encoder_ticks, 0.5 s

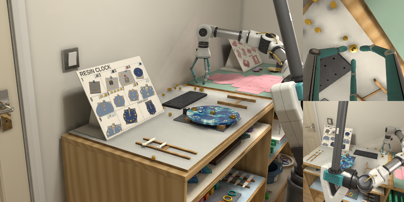R joints 138 43 -111 66 -71 97 -2, 712 -283 901, 0 0 -100, -92 -39 0, 40, tips 0 -26 200, 23 13 199, -23 13 199. Torso joints 121. Base. Camera -316 1467 1418, 60 -74 -30, -78 -63 0
3619,2533,790,2804,1239,3156,2028,40,0,-26,200,23,13,199,-23,13,199,121,0,0,2048

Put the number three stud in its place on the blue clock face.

3598,2541,805,2818,1224,3148,1865,40,0,-26,200,23,14,199,-23,13,200,121,0,0,2048
